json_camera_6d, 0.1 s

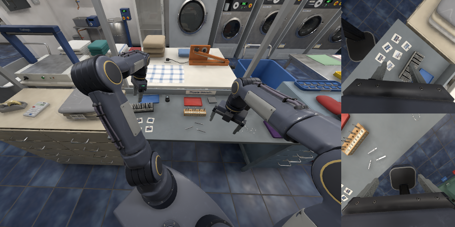R 258 55 562, 0 65 76, 77 49 -41, 110. L -203 -101 693, -26 75 61, -56 -63 54, 62. Camera 678, 0 -64 -76
{"right": {"position": [0.258, 0.055, 0.562], "rotation": [0.636, -0.589, 0.498, 0.772, 0.486, -0.411], "gripper": 0.110}, "left": {"position": [-0.203, -0.101, 0.693], "rotation": [-0.787, 0.198, -0.585, -0.558, -0.632, 0.538], "gripper": 0.062}}

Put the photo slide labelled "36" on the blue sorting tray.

{"right": {"position": [0.258, 0.055, 0.562], "rotation": [0.636, -0.590, 0.498, 0.772, 0.486, -0.410], "gripper": 0.110}, "left": {"position": [-0.175, -0.110, 0.717], "rotation": [-0.797, 0.043, -0.602, -0.469, -0.673, 0.572], "gripper": 0.062}}
